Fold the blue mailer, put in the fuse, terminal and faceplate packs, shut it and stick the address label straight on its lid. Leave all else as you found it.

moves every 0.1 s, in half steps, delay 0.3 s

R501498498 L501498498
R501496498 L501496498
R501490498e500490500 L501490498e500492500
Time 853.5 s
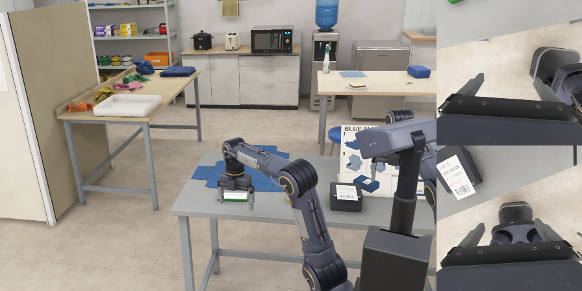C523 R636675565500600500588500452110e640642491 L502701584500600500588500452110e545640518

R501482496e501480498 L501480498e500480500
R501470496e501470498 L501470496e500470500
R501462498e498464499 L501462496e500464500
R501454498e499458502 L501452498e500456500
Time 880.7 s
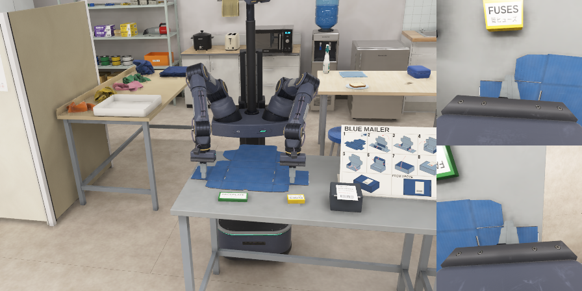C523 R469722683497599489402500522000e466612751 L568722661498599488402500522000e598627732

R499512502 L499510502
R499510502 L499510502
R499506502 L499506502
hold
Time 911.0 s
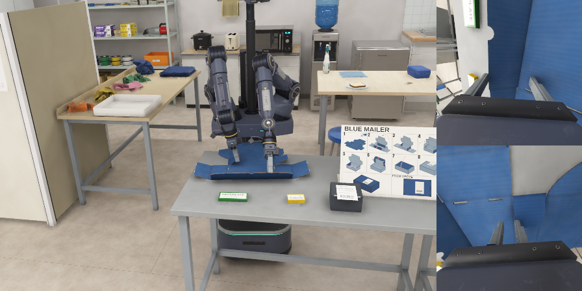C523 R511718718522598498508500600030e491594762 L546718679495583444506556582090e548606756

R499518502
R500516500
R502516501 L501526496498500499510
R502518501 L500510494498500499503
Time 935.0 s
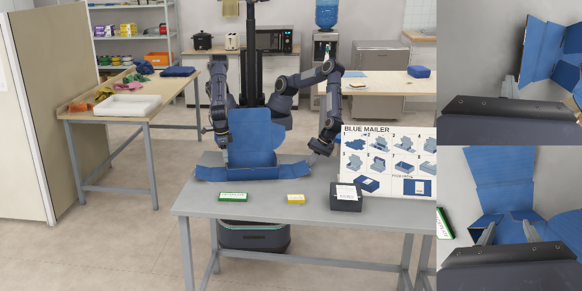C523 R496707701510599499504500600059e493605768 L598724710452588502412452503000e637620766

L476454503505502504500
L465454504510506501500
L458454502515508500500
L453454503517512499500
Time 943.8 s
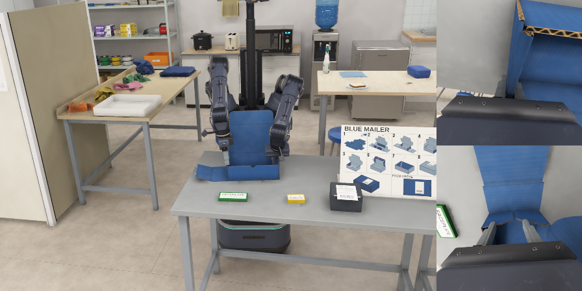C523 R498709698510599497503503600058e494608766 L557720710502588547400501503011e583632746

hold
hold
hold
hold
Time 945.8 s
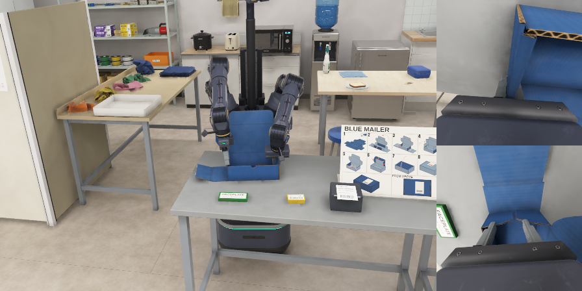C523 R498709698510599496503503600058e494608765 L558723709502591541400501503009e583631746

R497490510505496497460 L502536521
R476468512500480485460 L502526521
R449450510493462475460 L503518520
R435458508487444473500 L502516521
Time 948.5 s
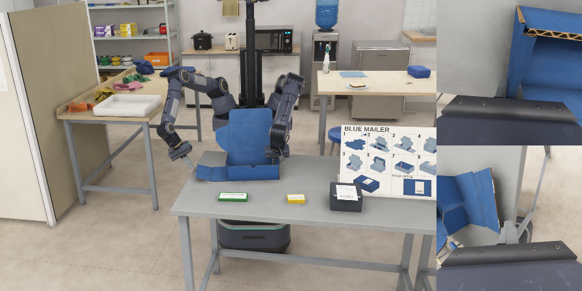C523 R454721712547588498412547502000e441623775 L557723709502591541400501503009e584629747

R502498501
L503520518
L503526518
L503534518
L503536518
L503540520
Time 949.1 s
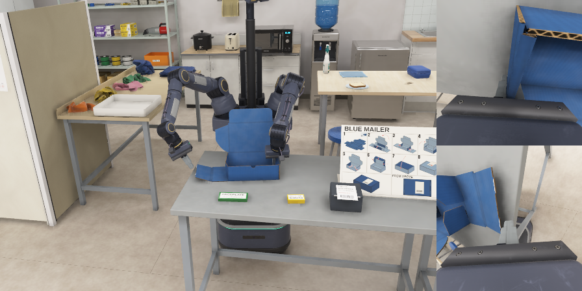C523 R454721712547588498412547502000e441622775 L557723709502591541400501503009e584629747

hold
hold
L504536522
hold
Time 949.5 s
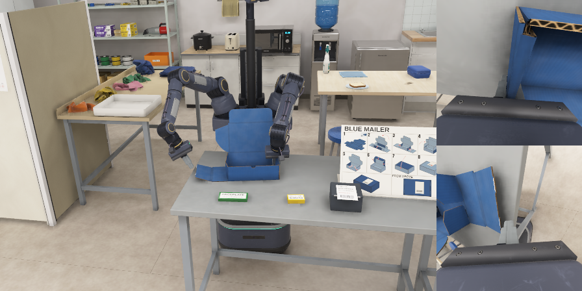C523 R454721713547588498412547502000e441623775 L557723709502592540400501503010e584630747

hold
L504534522
L504524522
L504516520
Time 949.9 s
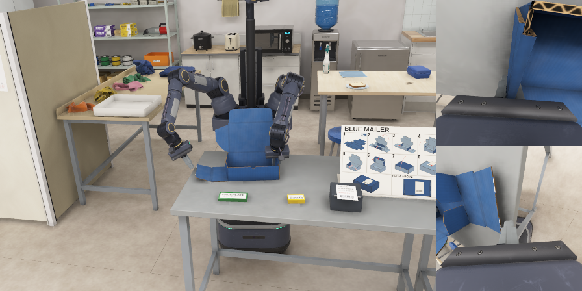C523 R454721713547588498412547502000e441623775 L557723709502592539400501503009e584629747

L504514520
hold
L503516520
hold
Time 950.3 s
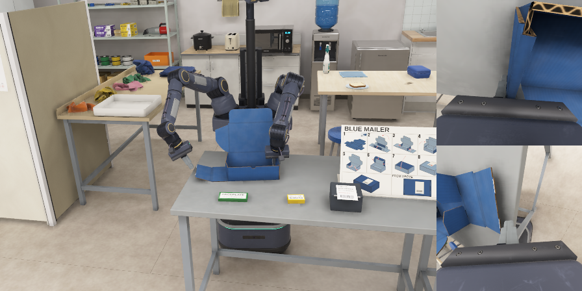C523 R454721712547588498412547503000e441623775 L557723709502592540400501503010e584629747

hold
R503500505 L503518518517500499500 B501498502
R503500511500502500500 L504518520 B502496504
R504500516 L504518520515502498500 B503492507
R503498520500504500500 L506518521515502498500 B504490510
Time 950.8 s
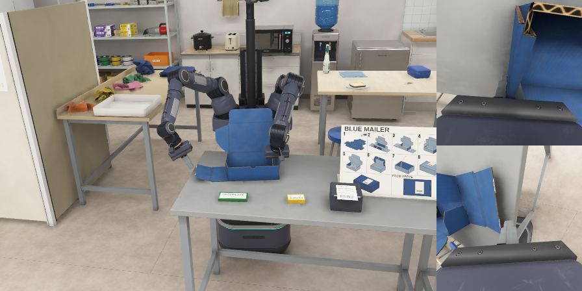C523 R454721712547588498412547502000e441622775 L557723709502591541400501503009e583629747

R504498522500504500500 L506518523515504498500 B505488512
R503500524500506500500 L506518523515504498500 B506487512
R503500524 L506518523515504498500 B506487511
R504498522500504500500 L504518522515504498500 B505488510
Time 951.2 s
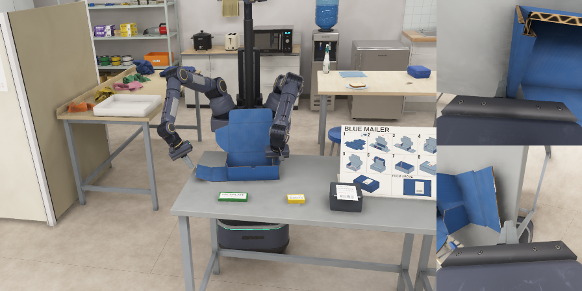C523 R454721713547588498412547502000e439620774 L557723709502591541400501503009e582629747

R504498516500504500500 L503518520 B504491508
R503498511 L501518519515502498500 B502494506
L501518517
hold
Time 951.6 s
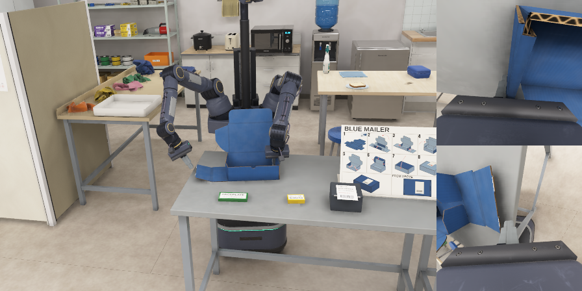C523 R454721713547588498412547502000e435617771 L557723709502591541400501502009e581628747

hold
hold
hold
R501508502 L502508507508500502500
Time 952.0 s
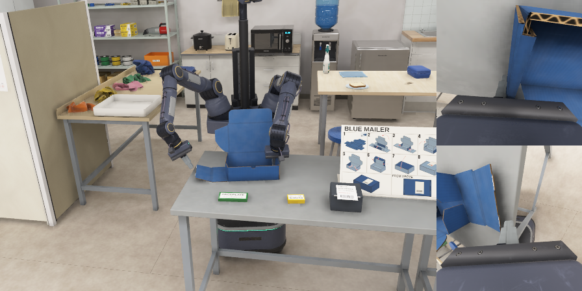C523 R454721713547588498412547502000e434616771 L557723709502591541400501502009e580628747

R503516503 L503514511512502502500
R508516502 L504516514516502503500
R512510502
R515504500
R517500499
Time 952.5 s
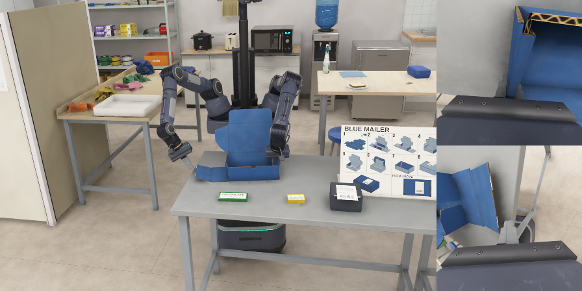C523 R454723713547588498412547502000e434617770 L557723709501591541400500502009e581627747

R515494498501500496500
R515490500500500494500
R512476502500500492500
R515462500500500492500
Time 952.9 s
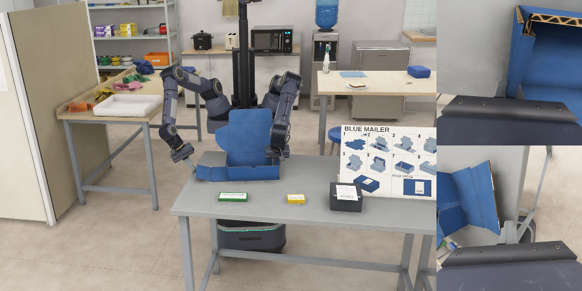C523 R456724713547588498412547502000e434617770 L557723709500591542400499502009e581628747

R521454500504498493500
R529454500507496496500
R540452499511492499500
R544452499515490500500
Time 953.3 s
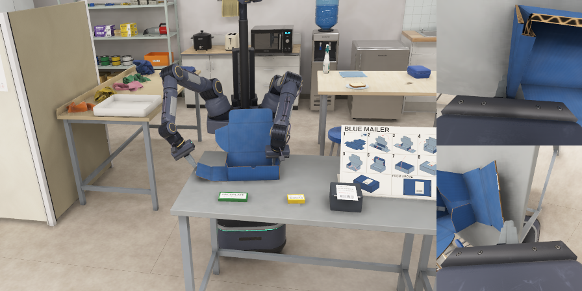C523 R459719713552585499415552503000e434616771 L557723709500591542400499502009e581628747

R548454500517488499500
R548456500519488499520
R554456500521486498500
R557458498521486498540
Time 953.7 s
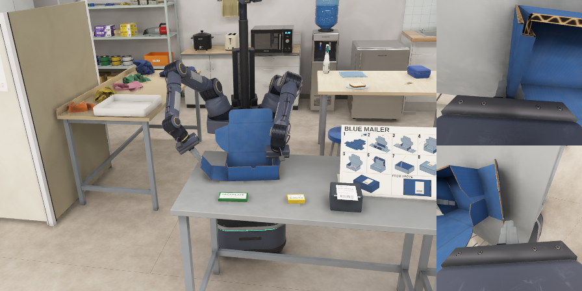C523 R466709713553585509415553502000e439612770 L557723709500591542400499503009e581628747

R556466500521488500540 L502516513513500498500
R552476501521488500540
R542486500519488499540
R534494500517490499538
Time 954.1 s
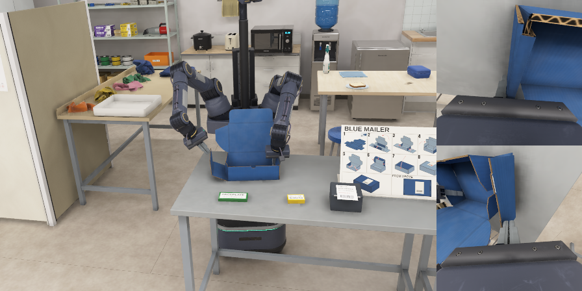C523 R476701712552582526415553502009e446613765 L557723709500591542400499503009e581628747

R540504499515490498500
R552512499513492500500
R559520499
R561526499502500501496
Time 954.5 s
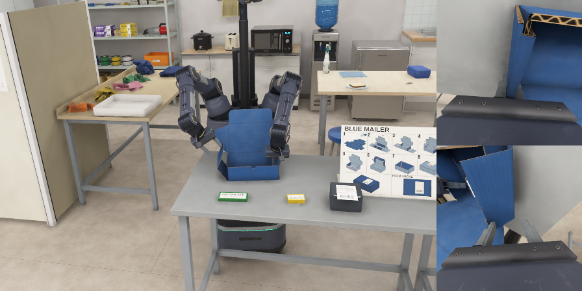C523 R484698712549577541415553503066e453617759 L557723709501591542400500503009e581628747

R561532499500500500500
R559538499500500500495
R540538499
R520536502499500502497
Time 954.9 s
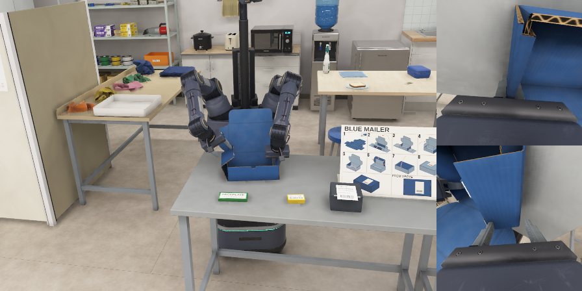C523 R494701712548575545415553502068e459622755 L557723709501591542400500503009e581628747

R506534502501500504500
R502534501500500508500
R500530500500500515500
R502524501500500521489
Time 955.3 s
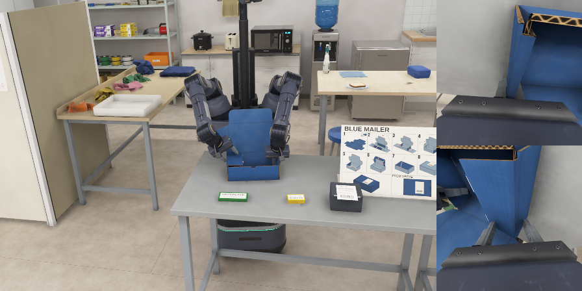C523 R503709712548575546415553502061e463626752 L557723709501591542400500503009e581628747

R499520502500500535500
R502520501500500548490
R498518501502500557490
R497514503501500552490
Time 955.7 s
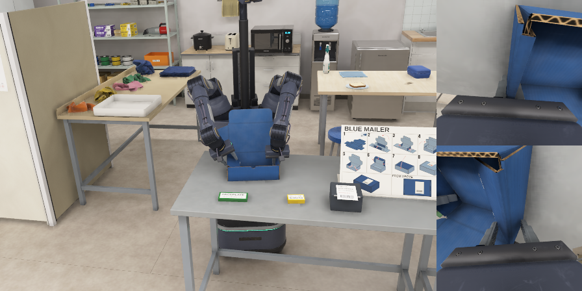C523 R503715711539580546409542503050e466628751 L557723709501591542400500503009e581628747

R489510503501500538490
R489506503501500523490
R485506502501500511490
R487504502499500502490
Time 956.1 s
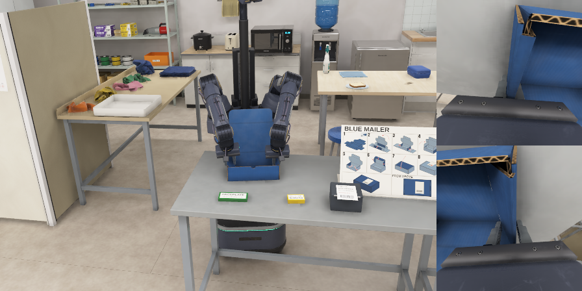C523 R501718711507588546400507503031e480626750 L557723709501591542400500503009e581628747

R487502502500500500490
R491500502500500500491
hold
hold
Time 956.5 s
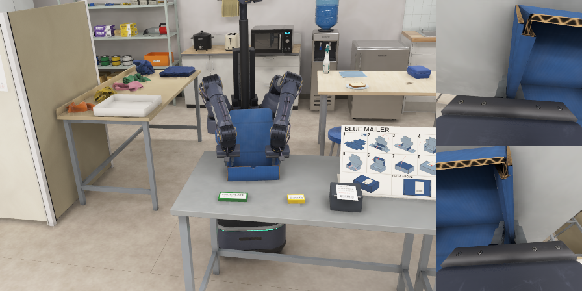C523 R500719712502588547400501503017e484627750 L557723709501591542400500503009e581628747

hold
R495500503499500502496
R495504503499500502505
R495510503
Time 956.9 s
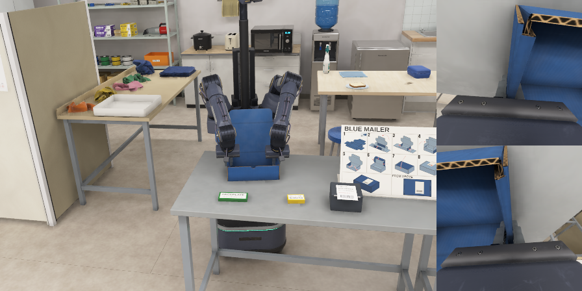C523 R499719712502588547400501503013e483627750 L557723709501591542400500503009e581628747

R497518503
R497524503
R498528506
R498528506
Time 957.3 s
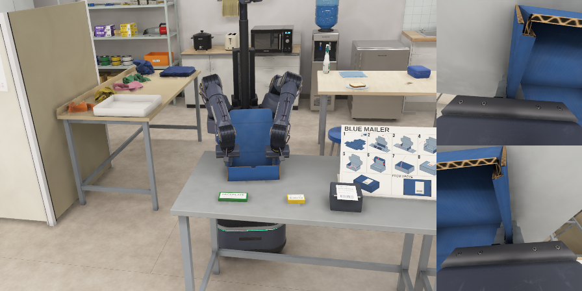C523 R499719712502589546400500503011e483627750 L557723709501591542400500503009e581628747

R500530508
R499534510506500500500
R500534515
R499534516
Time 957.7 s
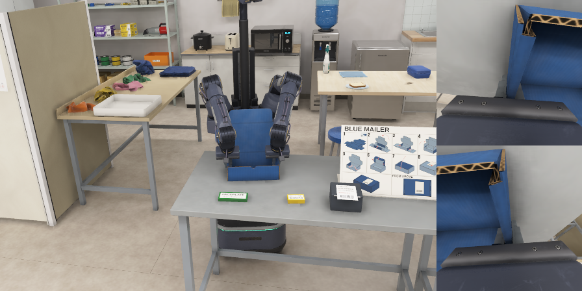C523 R499721711501590544400500503010e484627750 L557723709501591542400500503009e581628747

R501534519
hold
hold
hold
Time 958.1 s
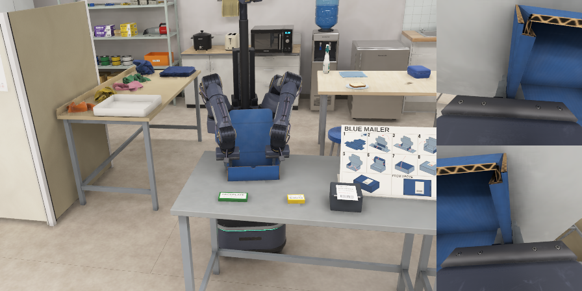C523 R499723711500592540400500502010e484626750 L557723709501591542400500503009e581629746

R500522521
R500512521
hold
R501514519
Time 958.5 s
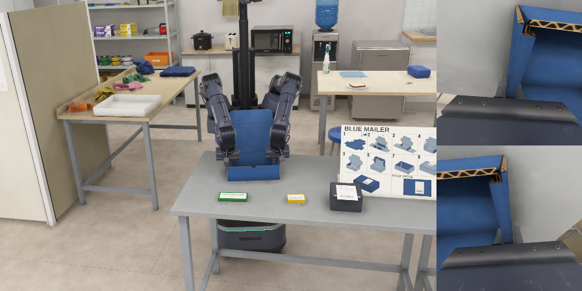C523 R499723710501592539400500502010e484626750 L557723709501591542400500503009e580629746

hold
hold
R501502517 L502504513
R499492518 L500494515
R481492528 L484492526
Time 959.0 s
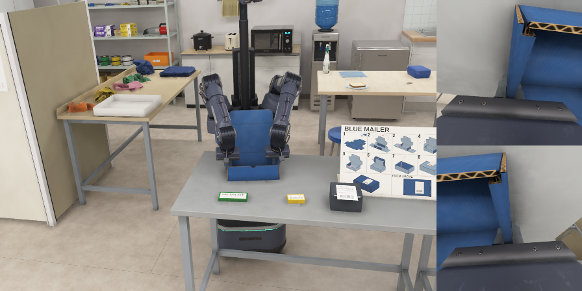C523 R499723711501591541400500502010e484626750 L557723709501591542400500503009e581628747

R464496537 L466494536
R453500540 L454498541
R451500540 L453500540
R453502538 L453500538
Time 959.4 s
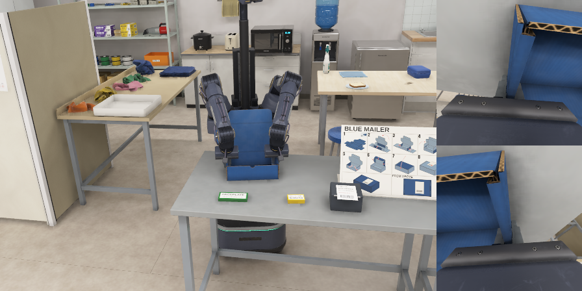C523 R497721713501589545400500503010e483625751 L555722711501590544400500503009e580627747

R453502538 L453500538
R451502538 L451502538
R451502538 L453500538
R451500538 L451500538
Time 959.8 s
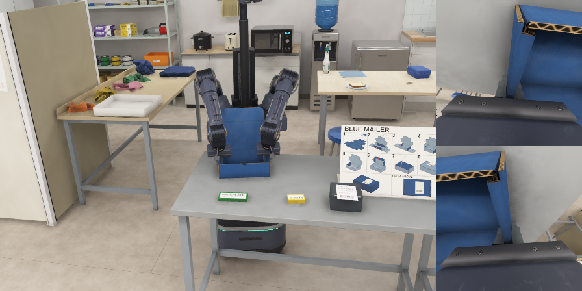C523 R487721720501589545400500503009e477619753 L546721718501589545400500502009e577624748

R456500535504500499522 L456500535504502501522
R471498527 L472498525
R489496516 L489496516
hold
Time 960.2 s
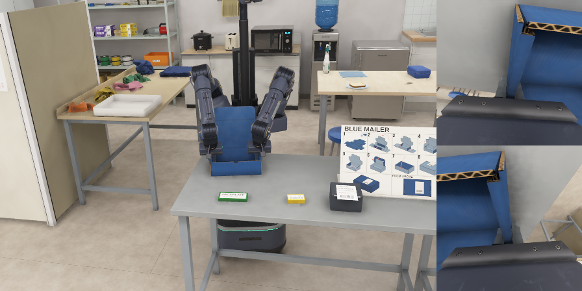C523 R479721726501589545400500503009e471615756 L538721724501589546400500502009e572621750

R503494503 L501496502
R502486501 L502486501
R502470494 L502470494
R499440475496500501500 L501442477496500499500
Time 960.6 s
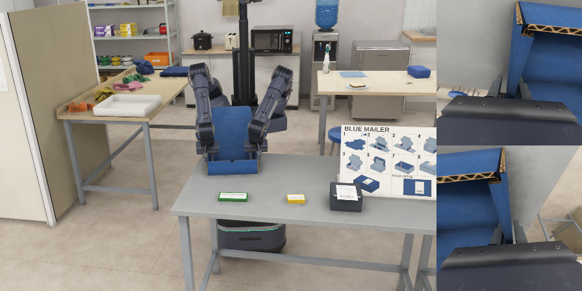C523 R475721729502588547400500503028e469613757 L534721728501588547400500503031e570620750

R494412457491500502537 L502416459494498500538
R476406453483498501500 L510404453487494500500
R452422465479494500500 L522414463485486500500
R417452484475488499500 L530432482490462499500
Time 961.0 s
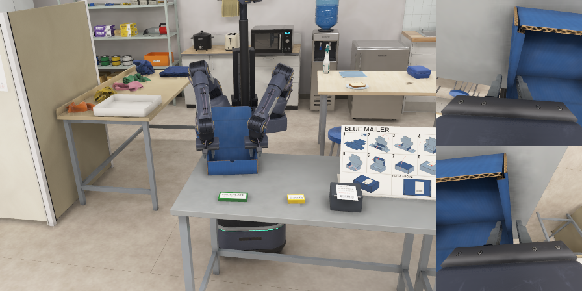C523 R475712725501589545400500503038e469610759 L534712724502589546400500503031e571618751

R393484503478482498500 L534456500499438502500
R383504515480480498500 L536470511508426502500
R381506515482480499500 L538472511508426502500
R378506516480480498500 L538472513507424504500
